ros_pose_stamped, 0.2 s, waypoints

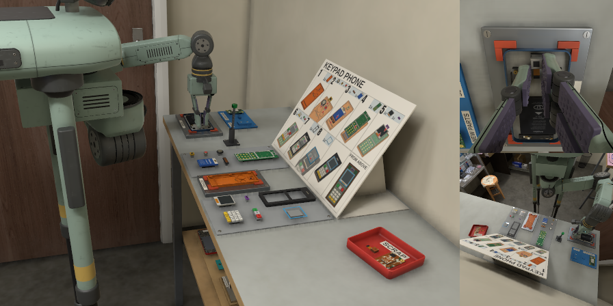R 550 257 892, 0 0 -100, -99 16 0, 11. Base. Camera 26 -1025 1420, 40 81 -42, 90 -43 3
pose: {position: {x: 0.5500, y: 0.2566, z: 0.8918}, orientation: {x: -0.648, y: 0.762, z: 0.000, w: 0.001}}
gripper: {position: 0.0114}
base: {forward: 0.0000, left: 0.0000, turn_left: 0.000}

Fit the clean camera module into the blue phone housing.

pose: {position: {x: 0.5496, y: 0.2569, z: 0.8880}, orientation: {x: -0.648, y: 0.762, z: 0.001, w: 0.000}}
gripper: {position: 0.0089}
